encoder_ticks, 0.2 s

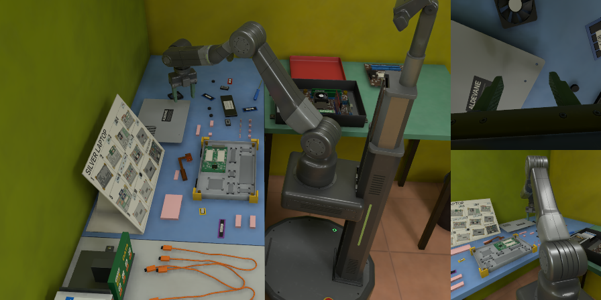R joints 16 52 56 0 73 -144, 654 -236 60, 0 0 -100, -78 -62 0, 68. Torso joints 374. Base. Camera 95 1314 1151, 18 -74 -65, -97 -24 0
2228,2637,2680,2049,2877,405,68,374,0,0,2048

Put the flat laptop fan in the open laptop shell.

2256,2717,2524,2049,2953,327,68,374,0,0,2048
